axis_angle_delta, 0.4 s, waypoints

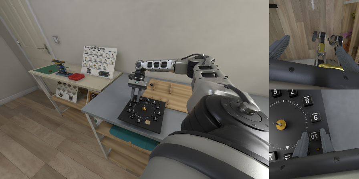R 380 -391 58, -17 47 -86, 94 33 0, 28. L 360 280 317, 0 0 -100, 0 -100 0, 110. Base. Head -49 34. Camera 98 -67 427, 54 -62 -57, -75 -66 0

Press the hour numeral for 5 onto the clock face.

right position: 0.0 -0.1 1.7; rotation: -0.92 0.03 -0.40 0.7
left position: 0.0 0.0 0.0
base: 0.0 0.0 0.0
